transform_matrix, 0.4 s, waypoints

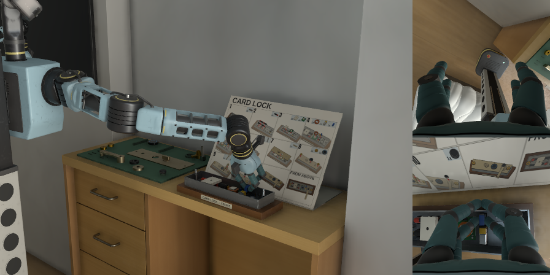R 288 -734 64, 52 7 -85, -14 -98 -17, 0, tips 19 -6 131, 19 7 131, -19 12 131, -19 -10 131. L 299 300 257, 0 0 -100, 39 -92 0, 112, tips 19 66 131, 19 -66 131, -19 -66 131, -19 66 131. Base. Camera -998 -1408 613, 81 52 -27, 54 -84 0
right matrix: 0.841 -0.140 0.523 0.288 -0.206 -0.976 0.071 -0.734 0.500 -0.168 -0.850 0.064; gripper: 0.000; thumb: 0.019 -0.006 0.131; index: 0.019 0.007 0.131; middle: -0.019 0.012 0.131; ring: -0.019 -0.010 0.131
left matrix: 0.922 0.388 0.001 0.299 0.388 -0.922 0.002 0.300 0.002 -0.001 -1.000 0.257; gripper: 0.112; thumb: 0.019 0.066 0.131; index: 0.019 -0.066 0.131; middle: -0.019 -0.066 0.131; ring: -0.019 0.066 0.131
base: 0.000 0.000 0.000

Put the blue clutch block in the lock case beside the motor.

right matrix: 0.838 -0.157 0.523 0.288 -0.206 -0.978 0.036 -0.734 0.505 -0.138 -0.852 0.059; thumb: 0.019 -0.004 0.129; index: 0.019 0.004 0.129; middle: -0.019 0.006 0.129; ring: -0.019 -0.005 0.129
left matrix: 0.922 0.388 0.001 0.298 0.388 -0.922 0.001 0.300 0.001 -0.001 -1.000 0.257
